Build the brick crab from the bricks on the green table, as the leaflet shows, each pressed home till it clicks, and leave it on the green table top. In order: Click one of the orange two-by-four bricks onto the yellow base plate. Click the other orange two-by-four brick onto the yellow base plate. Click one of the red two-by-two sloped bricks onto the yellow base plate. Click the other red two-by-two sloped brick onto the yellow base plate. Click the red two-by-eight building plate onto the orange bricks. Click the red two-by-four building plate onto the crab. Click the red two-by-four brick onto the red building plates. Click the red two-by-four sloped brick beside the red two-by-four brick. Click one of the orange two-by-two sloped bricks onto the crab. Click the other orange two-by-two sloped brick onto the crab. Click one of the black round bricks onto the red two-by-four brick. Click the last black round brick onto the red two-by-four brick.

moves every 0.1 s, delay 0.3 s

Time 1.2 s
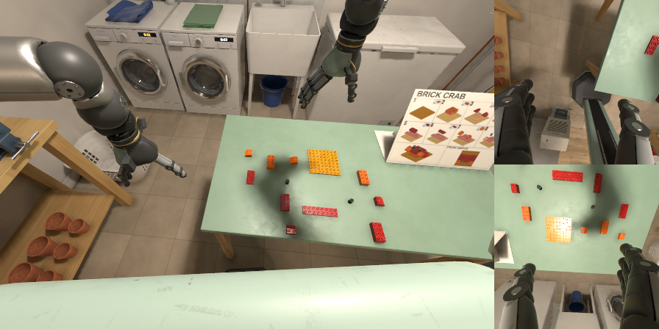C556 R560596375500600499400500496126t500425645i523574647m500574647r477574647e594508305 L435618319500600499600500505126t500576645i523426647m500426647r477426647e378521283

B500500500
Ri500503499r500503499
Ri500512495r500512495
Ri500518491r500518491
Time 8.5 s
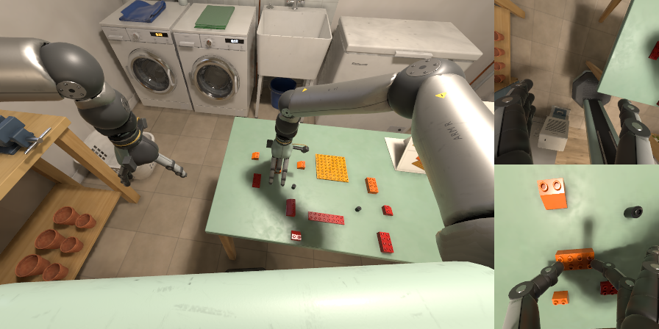C556 R533670366500600500485500401041t500471645i523600631m500530647r477599633e577553325 L435619320500600499600500505126t500576645i523426647m500426647r477426647e377521284

R501500499i500495503r500496503
R501495499
R503489499500501500500i500498502m500492498r500498501
R512483500500508500500t500505499i500498502m500492498r500498502
R525480501500516500500i500495503r500495503
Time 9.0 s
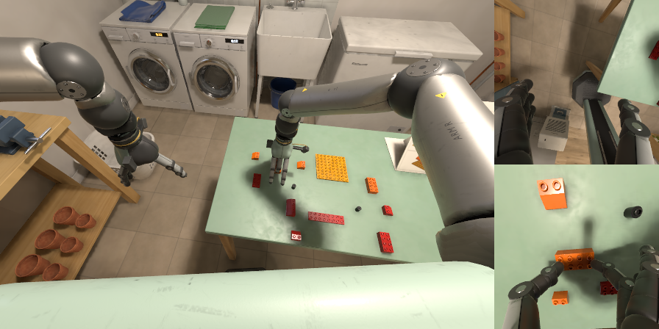C556 R533670366500600500485500401040t500471644i523593636m500529647r477594636e577553325 L435619320500600499600500505126t500576645i523426647m500426647r477426647e377521284

R541483501500525500500t500504500i500495503m500494499
R551487502500533500500i500496502r500498501e535496488
R556492503500538500500t500505499i500496502m500493498r500497501e536499487
R557495503500539501500t500506499i500495503m500492498r500495503e533503485
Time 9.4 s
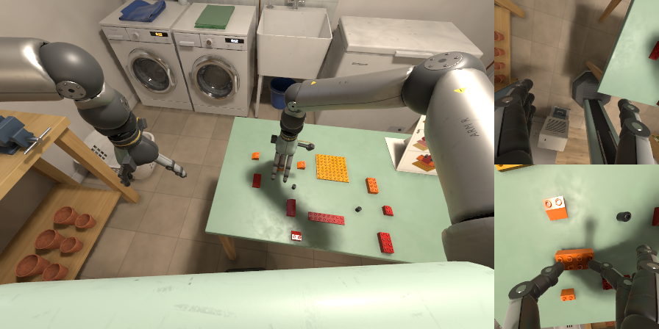C556 R538663366500600500473500404035t500472644i523590639m500525646r477592638e583550323 L436619320500600499600500505126t500576645i523426647m500426647r477426647e377521283

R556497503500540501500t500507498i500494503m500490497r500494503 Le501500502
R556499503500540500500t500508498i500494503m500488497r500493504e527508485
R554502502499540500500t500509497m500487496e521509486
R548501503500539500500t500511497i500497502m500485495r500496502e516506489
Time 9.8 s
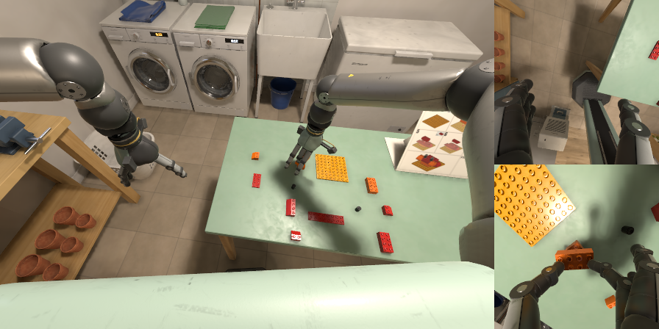C556 R561661368500600500428500431035t500472645i523585641m500525646r477586641e599550317 L435620320500600499600500505126t500576645i523426647m500426647r477426647e377521284

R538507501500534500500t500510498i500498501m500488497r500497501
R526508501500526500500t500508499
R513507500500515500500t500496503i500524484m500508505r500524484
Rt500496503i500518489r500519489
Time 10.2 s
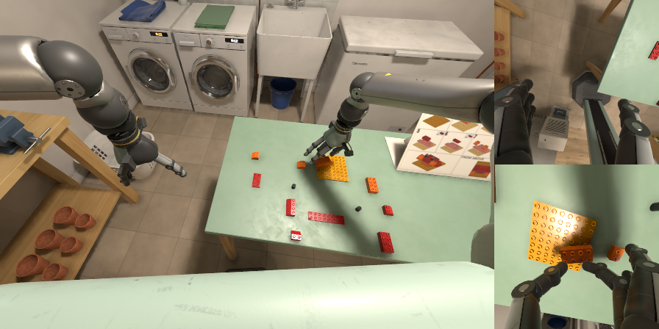C556 R584660370500600500401499484018t500479643i523580644m500514643r477580644e610551310 L435618320500600499600500505126t500576645i523426647m500426647r477426647e377521283

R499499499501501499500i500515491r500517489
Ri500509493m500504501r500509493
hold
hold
